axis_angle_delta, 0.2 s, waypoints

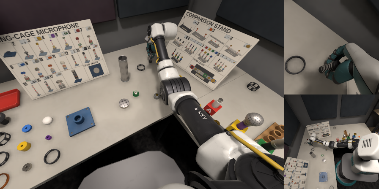R 728 -303 67, 0 0 -100, 99 12 0, 17, tips 15 29 124, 24 60 125, 6 62 125, -9 40 60, -21 39 54. Base. Head -18 48. Camera 122 -28 542, 55 -20 -81, -31 -95 3

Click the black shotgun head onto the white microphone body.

position: -1.5 6.2 10.4; gripper: 0.2; thumb: 0.1 2.1 -0.7; index: -0.2 -1.2 -0.4; middle: -0.1 -0.9 -0.5; ring: 0.0 0.1 -0.4; little: 0.0 0.1 -0.2
base: 0.0 0.0 0.0
head: 0.7 -0.1
